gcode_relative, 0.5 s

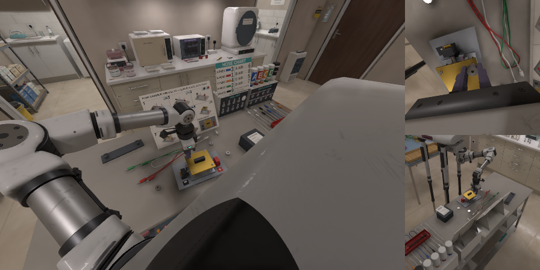R 564 -273 105, 1 0 -100, 92 -38 1, 22. Base. Camera 230 -56 601, 53 -49 -69, -68 -73 0

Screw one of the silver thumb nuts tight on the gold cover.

G91 G1 X0.8 Y-0.5 Z-11.6 A0.0 B0.0 C0.0 S17.6
